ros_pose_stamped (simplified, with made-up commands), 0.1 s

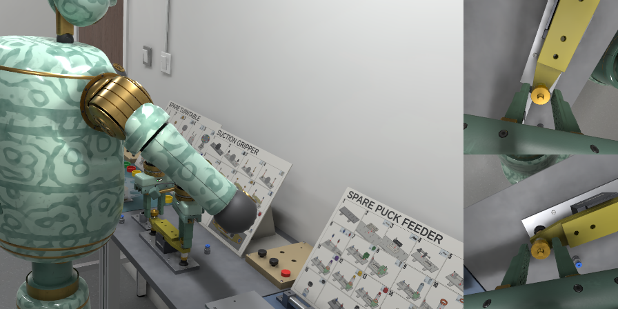R 309 -132 83, 0 0 -100, 35 94 0, 34. L 343 65 84, 0 0 -100, -100 4 0, 34. Base. Camera -520 -1181 741, 65 70 -30, 75 -66 7
right_pose: {position: {x: 0.3087, y: -0.1318, z: 0.0835}, orientation: {x: 0.175, y: 0.985, z: 0.000, w: 0.001}}
right_gripper: {position: 0.0344}
left_pose: {position: {x: 0.3429, y: 0.0650, z: 0.0836}, orientation: {x: -0.693, y: 0.721, z: -0.001, w: 0.001}}
left_gripper: {position: 0.0336}
base: {forward: 0.0000, left: 0.0000, turn_left: 0.000}

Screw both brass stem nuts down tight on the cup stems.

right_pose: {position: {x: 0.3082, y: -0.1314, z: 0.0851}, orientation: {x: 0.015, y: 1.000, z: 0.000, w: 0.000}}
left_pose: {position: {x: 0.3431, y: 0.0648, z: 0.0842}, orientation: {x: -0.800, y: 0.600, z: 0.000, w: 0.001}}
